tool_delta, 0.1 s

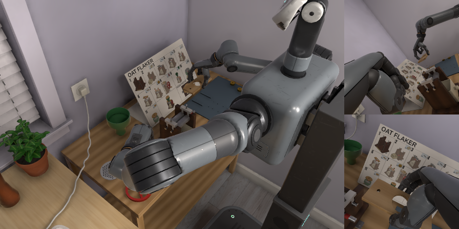R 117 867 1111, -17 97 -20, -77 0 63, 53, tips 16 12 124, 27 81 125, 6 80 125, -13 42 57. L -82 830 739, 17 77 62, -19 64 -74, 0, tips 23 -44 80, 24 -48 124, 6 -44 75, -13 -40 67. Base. Camera 1090, 0 69 72, 100 0 0

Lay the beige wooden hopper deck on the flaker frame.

R553498506500500500485t501520497i499491499m500488498r500499501 L500500500t500499500i500501500m500501500r500501499 B500500500
